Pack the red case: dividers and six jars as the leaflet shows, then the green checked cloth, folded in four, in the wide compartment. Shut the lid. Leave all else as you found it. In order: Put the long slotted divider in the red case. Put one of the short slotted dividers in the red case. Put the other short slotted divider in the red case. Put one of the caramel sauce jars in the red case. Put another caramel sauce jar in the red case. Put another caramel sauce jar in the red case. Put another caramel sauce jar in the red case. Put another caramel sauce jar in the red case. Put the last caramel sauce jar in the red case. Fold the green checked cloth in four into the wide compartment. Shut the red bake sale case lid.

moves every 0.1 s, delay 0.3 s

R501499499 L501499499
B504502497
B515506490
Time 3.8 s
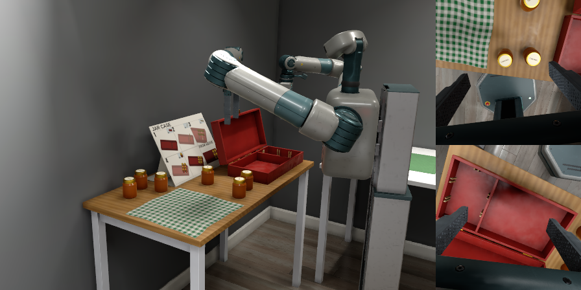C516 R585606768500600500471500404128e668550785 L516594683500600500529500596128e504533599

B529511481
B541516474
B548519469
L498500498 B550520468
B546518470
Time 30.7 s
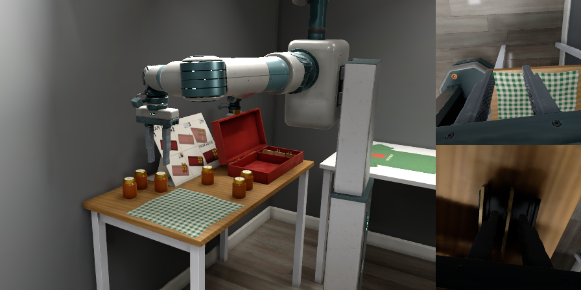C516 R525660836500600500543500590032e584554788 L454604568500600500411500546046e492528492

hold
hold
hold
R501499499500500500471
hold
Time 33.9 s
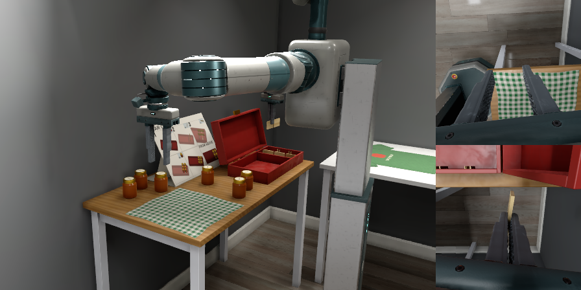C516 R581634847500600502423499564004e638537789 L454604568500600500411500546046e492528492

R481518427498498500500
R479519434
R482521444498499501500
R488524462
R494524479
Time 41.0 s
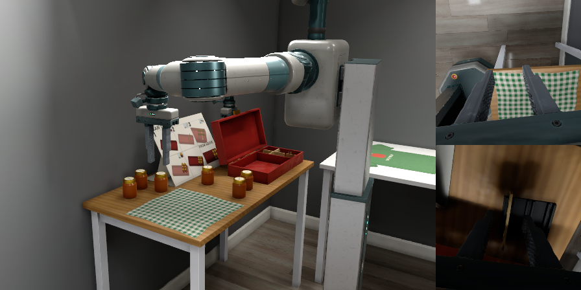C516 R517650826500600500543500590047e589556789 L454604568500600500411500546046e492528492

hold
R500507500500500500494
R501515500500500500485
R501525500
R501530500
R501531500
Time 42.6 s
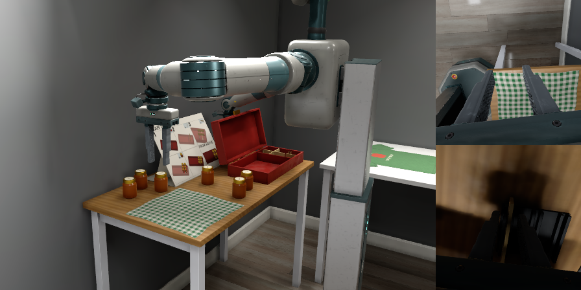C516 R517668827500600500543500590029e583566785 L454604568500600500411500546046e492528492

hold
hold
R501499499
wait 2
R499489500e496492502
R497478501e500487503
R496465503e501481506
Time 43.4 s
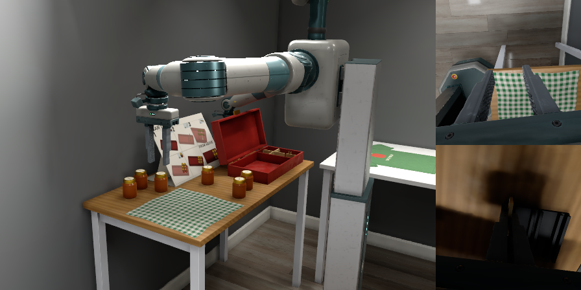C516 R518668827501600500543499590004e583565785 L454604568500600500411500546046e492528492

R498458505499498500500
R503456515499492500500
R509458527499483500500
R518463541500474500500
R525466550500466500500
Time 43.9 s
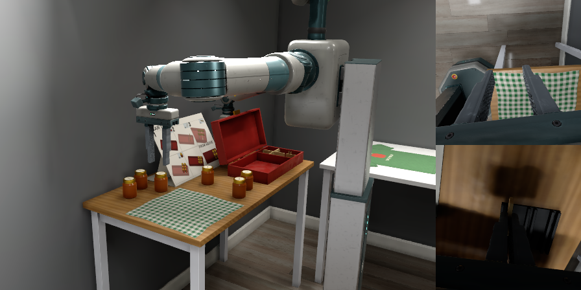C516 R516657828500600500542499591004e585560787 L454604568500600500411500546046e492528492

R532469551500462500500
R538471546500460500500
R544473537501459500500
R549475530501459500500
R554477522501459500500
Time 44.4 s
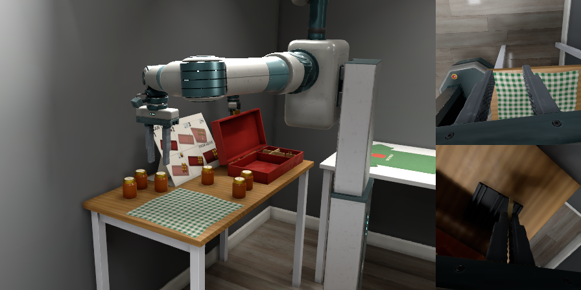C516 R524643846500600499502501600004e584554788 L454604568500600500411500546046e492528492

R557479516500460500500
R563482510500461500500
R568486504499465500500
R572493495499472500500
R573500486499480500500
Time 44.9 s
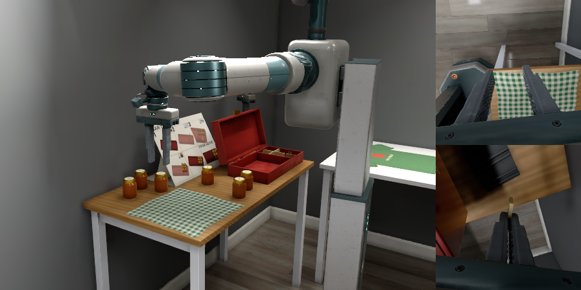C516 R545633857500600500446500584004e595549791 L454604568500600500411500546046e492528492

R567507472499488500500
R559512459499494500500
R545515446499497500500
R532516436499498501500
R519516429
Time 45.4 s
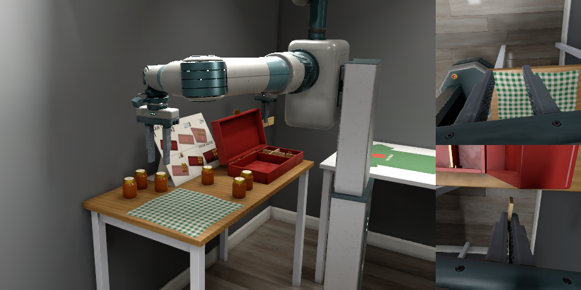C516 R573633853500600500421500562004e624543791 L454604568500600500411500546046e492528492

R510515425499499501500
R505515424499499500500
R503515424499499500500
R503514424499498500500
R505514426499498500500
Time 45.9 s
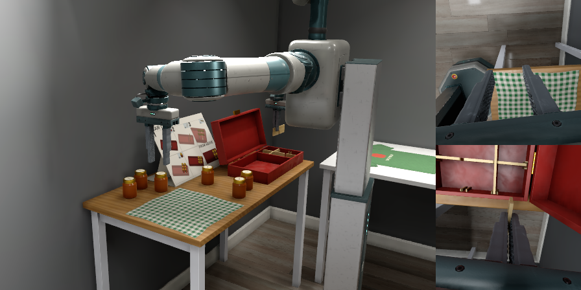C516 R584639827500600501419499559004e648535786 L454604568500600500411500546046e492528492

R510514433500497500500
R515515445500496500500
R513518464
R508521481
R503516493
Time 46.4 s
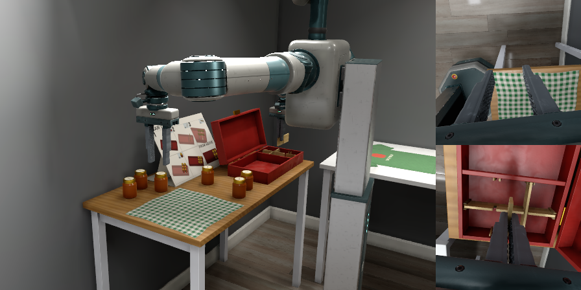C516 R587646798500600501418499557004e655531782 L454604568500600500411500546046e492528492

R501509498
hold
R501500499
hold
hold
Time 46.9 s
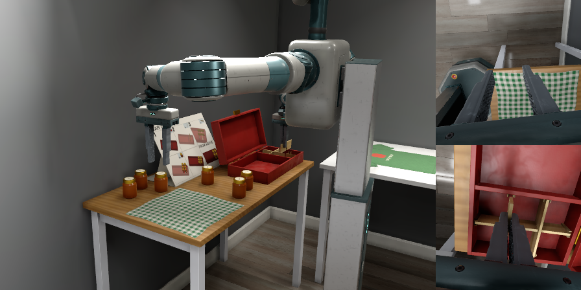C516 R590652791500600501416500555004e655531782 L454604568500600500411500546046e492528492

hold
hold
R500500500
hold
hold
R501499500
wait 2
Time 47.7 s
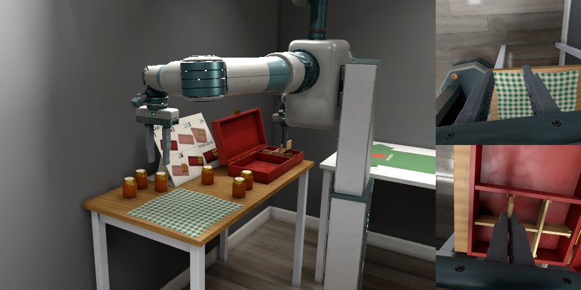C516 R590652791500600501416500555004e655531782 L454604568500600500411500546046e492528492

R501499500497499502500
R500499500495499504500
R500499500493499505500e506499498
R500499500493500505500
R500503500
R501507500
R501509501
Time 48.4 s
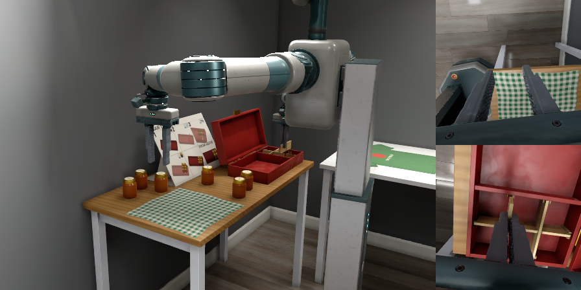C516 R590652791497600496416499554004e656531782 L454604568500600500411500546046e492528492

R502508502501500500500
R502507501503500498500
R501507500505500497500
R501508499507500496500
R500510499507500496500
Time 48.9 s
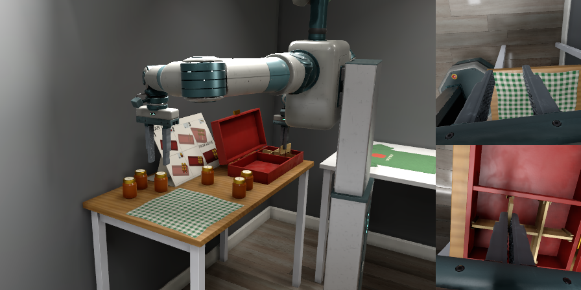C516 R590655792494600492416500554004e656532782 L454604568500600500411500546046e492528492

R500512499
R500515499
R500518499
R501519499
R501517499
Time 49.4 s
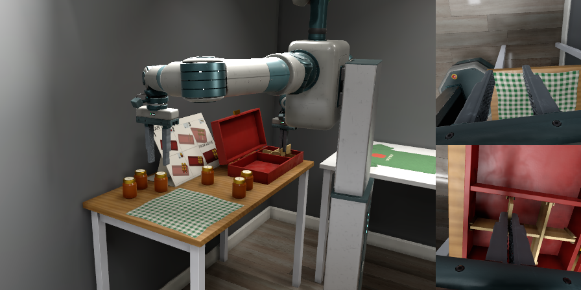C516 R589658792499600500416499554004e653535783 L454604568500600500411500546046e492528492

R500513499
R501510499
R501508499
hold
hold
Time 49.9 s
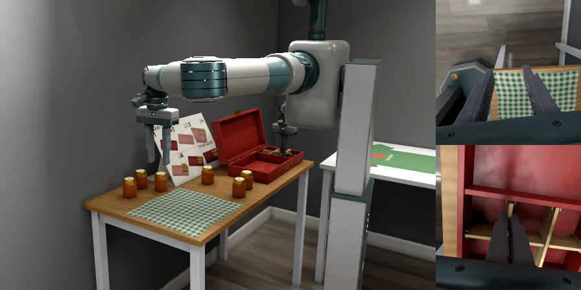C516 R589666792499600501416499554004e649538785 L454604568500600500411500546046e492528492

R500502499
hold
hold
R500502499500500500518
hold
hold
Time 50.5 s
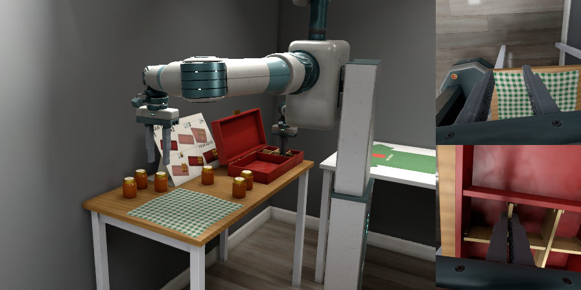C516 R590668792499600501416499554004e649539785 L454604568500600500411500546046e492528492

R501499500
R501494500
R501485499
R499474498500500500503
R496465496
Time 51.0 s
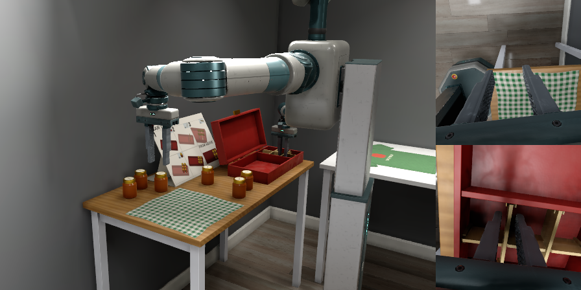C516 R589669792499600500416499554022e648539785 L454604568500600500411500546046e492528492

R485462490498499501517
R470465480496499502500
R454473471493498504521
R443483464492498504500
R440492462492498505515e466520513
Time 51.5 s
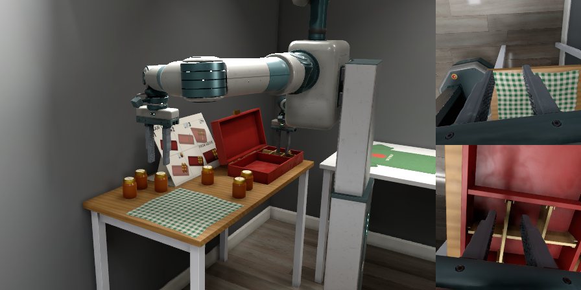C516 R588659791499600500416499554042e652535784 L454604568500600500411500546046e492528492

R442499463492498505500e461522512
R452504469493498504506e465519510
R464505476495498503500e471514508
R477504484497499502500e479510505
Re489507502
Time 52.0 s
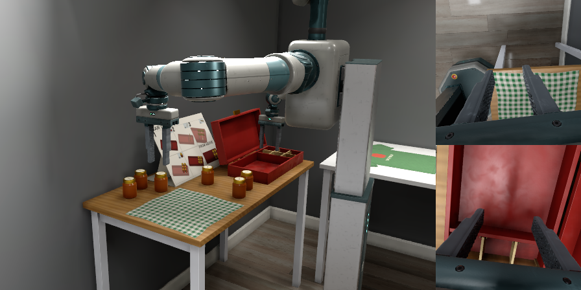C516 R566652777494599490414500552078e643540787 L454604568500600500411500546046e492528492

R496500496 L501499499
hold
hold
hold
B500501500
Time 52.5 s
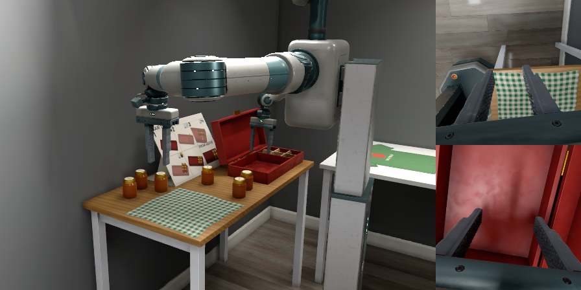C516 R556654771492599485414500551084e635545789 L454604568500600500411500546046e492528492

B502509498
B505523495
B509538492
B511549490
L497503494501499500500 B513554489
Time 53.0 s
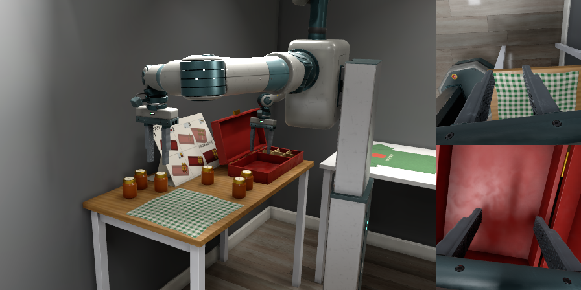C516 R556654770491598485414500551084e635545788 L453603567500600499411500546046e491528492

B512552489
B510542491
B506527494
B502511498
hold
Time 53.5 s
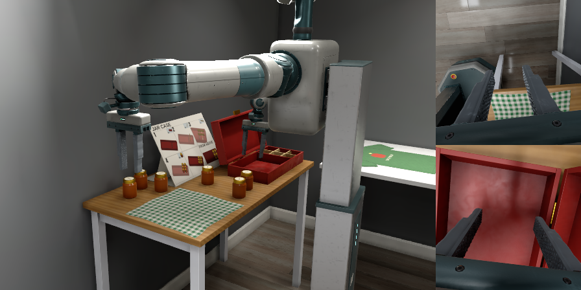C516 R543653749491599486416500554084e625545768 L433605550500600500413500549046e471528476

hold
hold
hold
hold
hold
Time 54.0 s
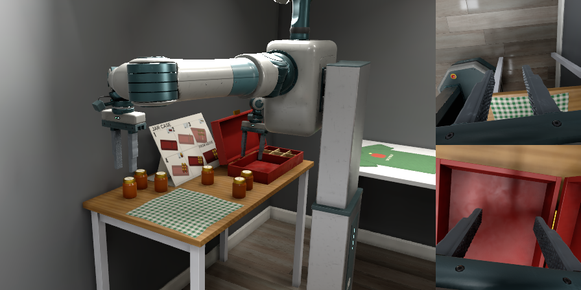C516 R543654747490598486416500555084e623545761 L432603550499600500413500550046e465528472

hold
hold
hold
hold
hold
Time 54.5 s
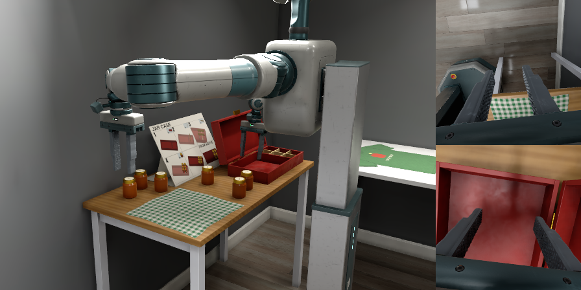C516 R542653747491599486416500555084e622545761 L431604549500600500413500549046e465528471

R499499498
R493497492
R485495484
R471492471
R459489460
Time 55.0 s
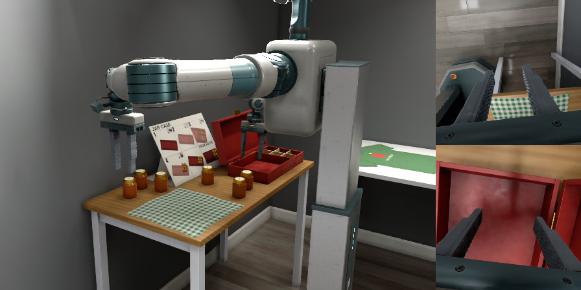C516 R542653746491599486416500555084e622545761 L431604549500600500413500549046e465528472

R449486450
R445484445
R443484442e434521505
R442484442
R442484441
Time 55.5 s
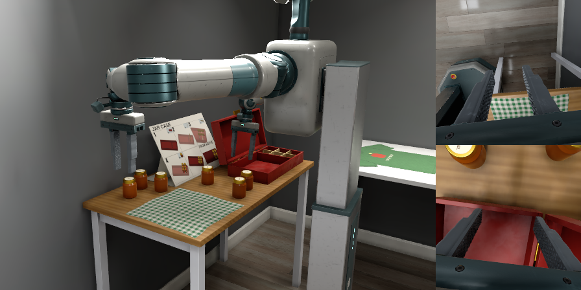C516 R528650733491599486416500555084e612550763 L431604549500600500413500549046e465528472

R442484442
R440485443
R438486446
R434489451e418512477
R430491457e420508473
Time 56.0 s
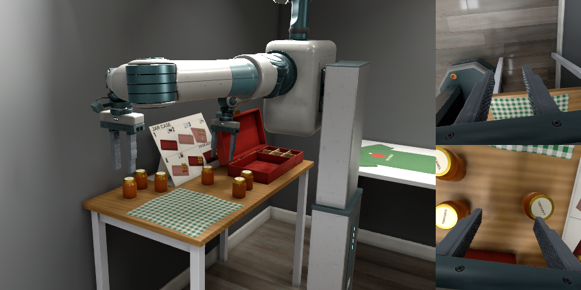C516 R504644709491599486416500555084e583559764 L431604549500600500413500549046e465528472

R426494464
R424497470
R421499475
R420501480
R420502482
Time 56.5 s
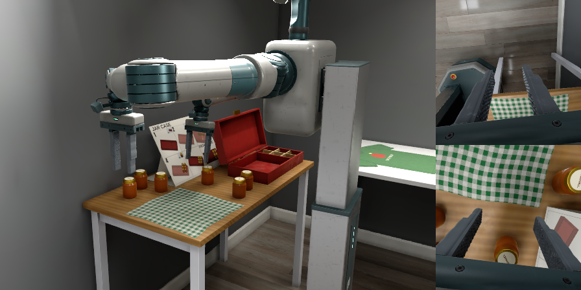C516 R475640690492599486416501555084e550564754 L430604549500600500413500549046e466528472

R419503484
R419503484
R420503485
R424502486
R430502487
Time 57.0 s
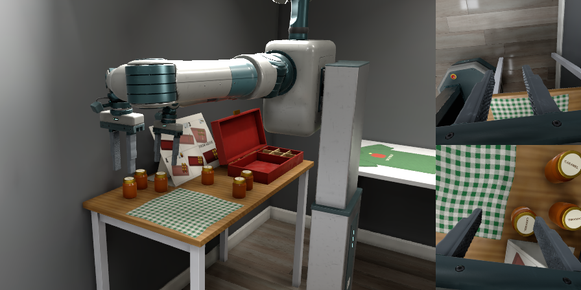C516 R441641681492599485416501554084e522565736 L430604549500600500413500549046e466528471

R445502490
R460501493
R478500498
R490499501
hold
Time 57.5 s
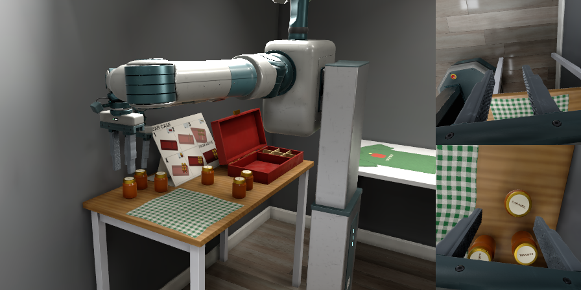C516 R412643674492599485416502554084e500563710 L430604549500600500413500549046e466528471

hold
R501499501500499501500
hold
hold
hold
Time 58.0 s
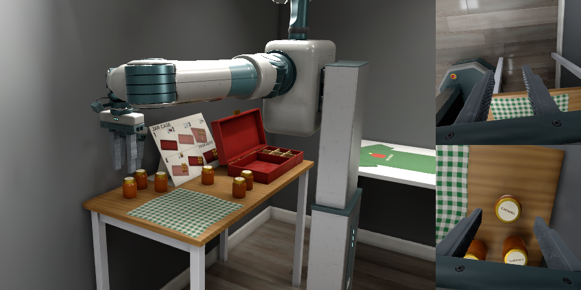C516 R408643674491599485416500555084e497562703 L431604549500600500413500549046e466528471

R502509500500501500497
R502520499500501500494
R501531498
R500534497
R500533496
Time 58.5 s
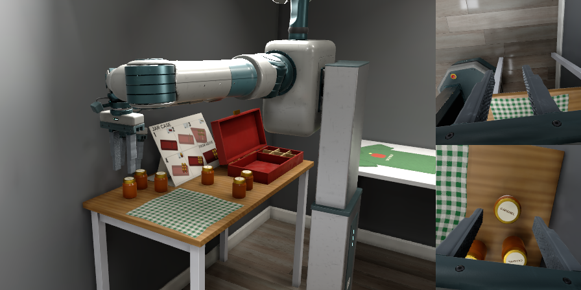C516 R408643674491598485416500554081e497563703 L431604549500600500413500549046e466528471

R500527497500500501500
R501518498
hold
hold
hold
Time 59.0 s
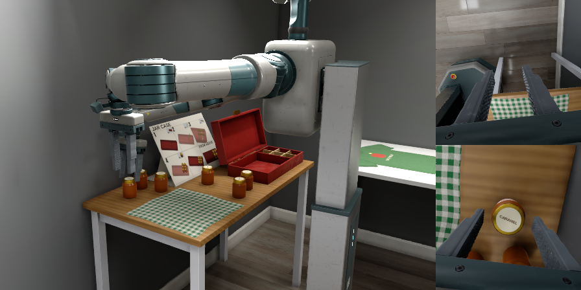C516 R407657673491598485416501554078e496569695 L430604549500600500413500549046e466528471

R502498500500500500460
hold
hold
R502498500
hold
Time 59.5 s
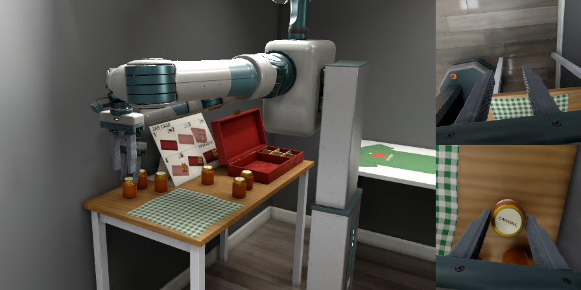C516 R407659673491598485416500554051e496570693 L431604549500600500413500549046e466528471

hold
hold
hold
R504497500
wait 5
R502487500
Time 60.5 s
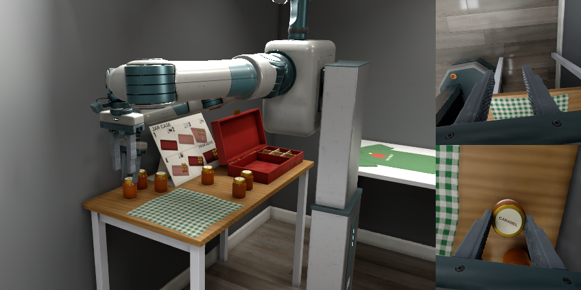C516 R407659673491598485416500554051e496570694 L430604549500600500413500549046e466528471

R504476500
R513466498500501501500
R526462496500502500500
R542466493500504500500
R553472491500505500500
R563477490499506499500
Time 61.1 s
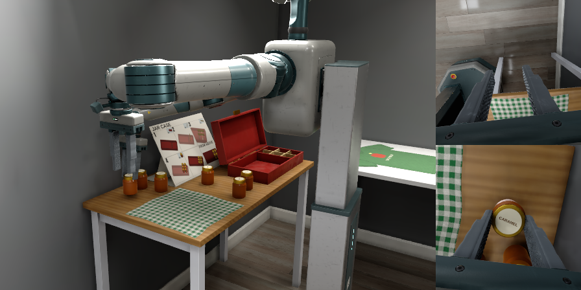C516 R408653672490598486416500555051e497568699 L430604549500600500413500549046e466528471

R572478491499506499500
R578478496499507499500
R582479505500508499500
R582481516500508498500
R580483528499508498500
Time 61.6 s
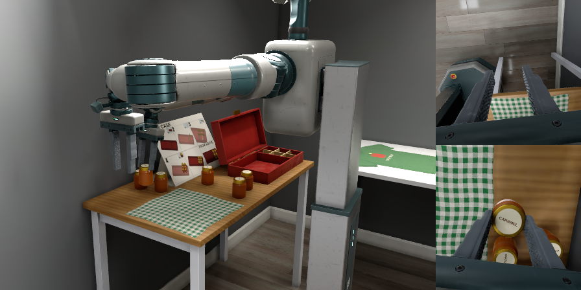C516 R429642669489598487420499561051e509565722 L431604549500600500413500549046e466528471

R576486537499508499500
R573488545499508499500
R572489548500508499500
R571490550500507499500
R570490550500507499500
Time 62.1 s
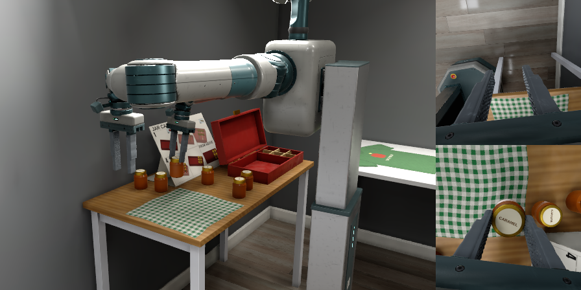C516 R461635676488599488428499569051e530563743 L431604549500600500413500549046e466528471

R570490550500507499500
R570489550500508499500e584478526
R570490550500508499500
R570490550500508499500
R569490551500508499500
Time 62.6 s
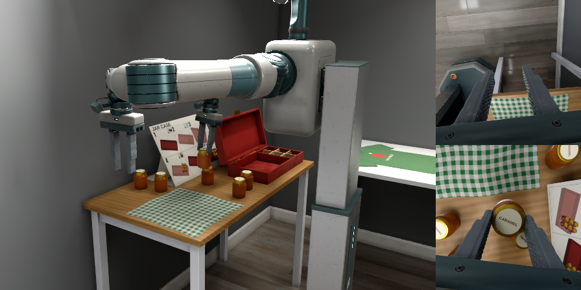C516 R489631696487599489435499576051e562559760 L431604549500600500413500549046e466528471

R567491552500508500500
R565492555500508500500
R560494559501507500500
R556497563501507499500
R551499567501507499500
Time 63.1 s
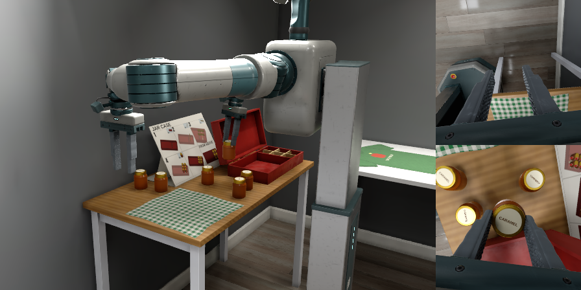C516 R517627717486599491445500583051e599549765 L431604549500600500413500549046e466528471

R547502571500508500500
R543503573501508500500
R540504575501508500500
R539504575501508500500
R539505576501508500500
